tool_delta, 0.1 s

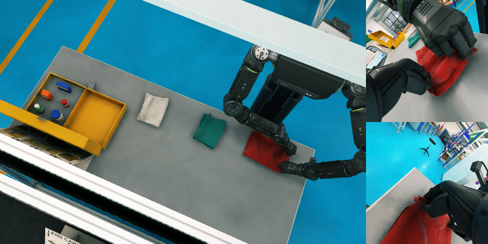R 682 1859 584, 4 100 -2, 90 -5 -43, 0, tips 13 37 102, 20 49 105, 5 48 104, -9 36 47, -18 35 42. L 651 1860 485, -5 100 2, 90 5 -43, 0, tips 15 -38 102, 19 -49 105, 5 -45 104, -9 -36 47, -18 -35 43. Base. Camera 1894, 6 93 37, 100 -6 0

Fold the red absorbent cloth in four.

R500499496500500500500t502514493i499491497m499492497r500500500l501499501 L500498496500500500500t501485493i498510496m499507497r500500500l500500500 B500500500
